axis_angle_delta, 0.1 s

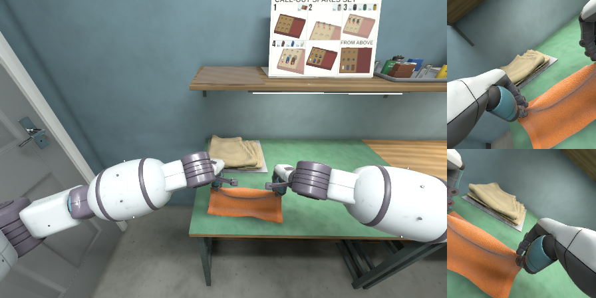R 647 -211 877, 8 -1 -100, 99 -9 8, 0, tips 23 49 152, 30 70 154, 6 69 153. L 677 26 877, 9 -2 -100, -98 15 -9, 0, tips 22 -47 155, 32 -65 156, 6 -62 155. Base. Head 0 37. Camera 224 0 1403, 80 0 -60, 0 -100 0

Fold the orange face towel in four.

right position: 1.5 -0.1 -1.4; rotation: 0.00 1.00 0.00 1.5; gripper: 0.0; thumb: 0.1 1.4 -0.5; index: 0.0 -1.1 -0.4; middle: 0.0 -0.4 -0.2
left position: 1.6 -0.1 -1.5; rotation: 0.45 0.89 0.00 1.1; thumb: 0.2 -2.4 -0.9; index: -0.3 1.7 -0.6; middle: 0.0 0.5 -0.2
base: 0.0 0.0 0.0
